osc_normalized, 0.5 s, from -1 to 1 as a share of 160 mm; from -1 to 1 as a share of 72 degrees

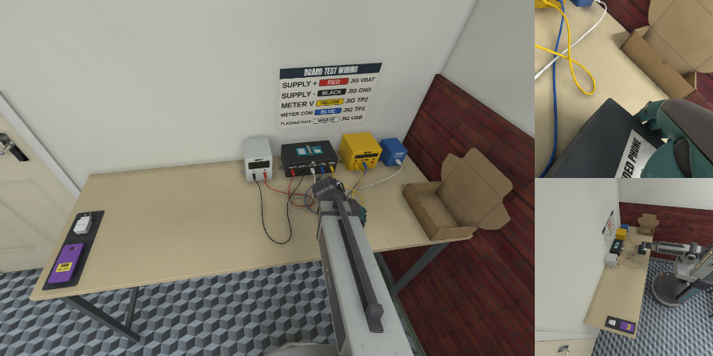R 588 -119 58, -1 1 -100, 19 -98 -1, 93, tips 16 -23 116, 21 116 111, 4 114 117, -13 118 111, -28 107 94. Base. Head 0 46. Camera 34 170 849, 69 0 -72, 0 -100 0

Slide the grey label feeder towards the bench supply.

[-0.029, 0.068, -0.003, 0.000, 0.000, 0.000, -1.00, -0.006, 0.000, -0.005, 0.000, -0.013, 0.000, 0.000, -0.012, 0.000, 0.006, -0.007, 0.000, 0.000, 0.000, 0.000, 0.000, -0.001, -0.001, 0.000, 0.000]
